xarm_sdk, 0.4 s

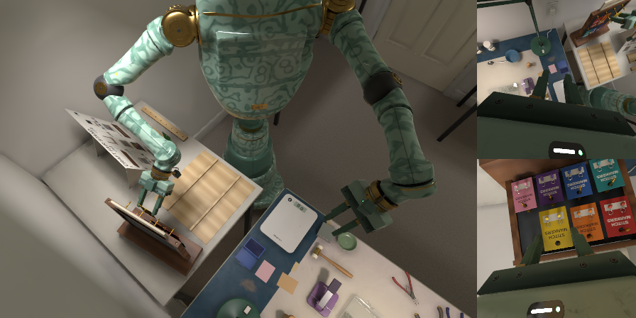R 434 -438 218, 64 -47 -60, 59 81 0, 55. L 643 98 482, 14 -57 -81, -97 -23 0, 30. Base. Camera 817 -158 1156, -50 6 -87, 12 99 0
right.set_servo_cartesian([434.3, -437.9, 218.2, -179.9, 53.1, 143.9])
right.set_gripper_position(422)
left.set_servo_cartesian([642.8, 97.9, 482.5, -180.0, -36.0, -76.7])
left.set_gripper_position(229)
base.move(0.0, 0.0, 0.0)

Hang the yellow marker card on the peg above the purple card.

right.set_servo_cartesian([444.9, -445.7, 217.4, -179.7, 52.9, 144.1])
right.set_gripper_position(411)
left.set_servo_cartesian([642.7, 97.9, 482.5, -180.0, -36.0, -76.7])
